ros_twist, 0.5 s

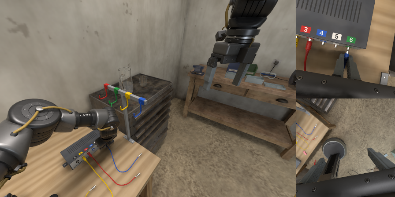R 391 -354 481, 0 0 -100, 0 -100 0, 110. L 632 92 35, 32 23 -92, 59 -81 0, 10. Base. Camera 136 -26 635, 81 -25 -53, -29 -96 0

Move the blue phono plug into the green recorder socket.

right_twist: {linear: {x: 0.000, y: 0.000, z: 0.000}, angular: {x: 0.00, y: 0.00, z: 0.00}}
right_gripper: {position: 0.110}
left_twist: {linear: {x: 0.023, y: 0.018, z: -0.001}, angular: {x: 0.00, y: 0.00, z: 0.00}}
left_gripper: {position: 0.000}
cmd_vel: {linear: {x: 0.000, y: 0.000}, angular: {z: 0.000}}
